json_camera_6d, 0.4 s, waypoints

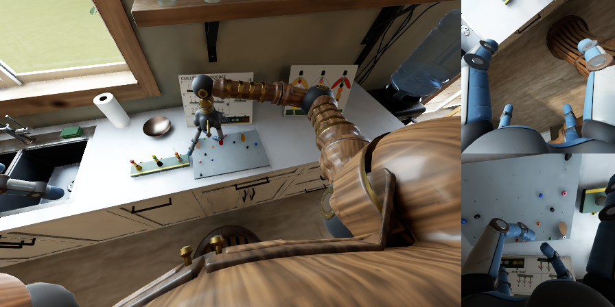R -100 -87 794, -1 54 84, -78 -53 33, 22, tips 0 -21 163, 146 0 158, 0 21 163, -137 0 165. L -411 109 244, 0 54 84, 90 -37 24, 195, tips 0 110 179, 110 0 179, 0 -110 179, -110 0 179. Base. Camera 749, 0 -54 -84
{"right": {"position": [-0.100, -0.087, 0.794], "rotation": [-0.622, 0.657, -0.427, -0.783, -0.527, 0.329], "gripper": 0.022, "thumb": [0.000, -0.021, 0.163], "index": [0.146, 0.000, 0.158], "middle": [0.000, 0.021, 0.163], "ring": [-0.137, 0.000, 0.165]}, "left": {"position": [-0.411, 0.109, 0.244], "rotation": [-0.439, -0.755, 0.488, 0.899, -0.369, 0.238], "gripper": 0.195, "thumb": [0.000, 0.110, 0.179], "index": [0.110, 0.000, 0.179], "middle": [0.000, -0.110, 0.179], "ring": [-0.110, 0.000, 0.179]}, "base": [0.000, 0.000, 0.000]}

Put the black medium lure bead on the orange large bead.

{"right": {"position": [0.014, -0.105, 0.846], "rotation": [-0.569, 0.691, -0.446, -0.823, -0.479, 0.307], "gripper": 0.022, "thumb": [0.000, -0.020, 0.163], "index": [0.146, 0.000, 0.157], "middle": [0.000, 0.021, 0.163], "ring": [-0.143, 0.000, 0.160]}, "left": {"position": [-0.411, 0.109, 0.243], "rotation": [-0.439, -0.755, 0.488, 0.899, -0.368, 0.238], "gripper": 0.195, "thumb": [0.000, 0.110, 0.179], "index": [0.110, 0.000, 0.179], "middle": [0.000, -0.110, 0.179], "ring": [-0.110, 0.000, 0.179]}, "base": [0.000, 0.000, 0.000]}
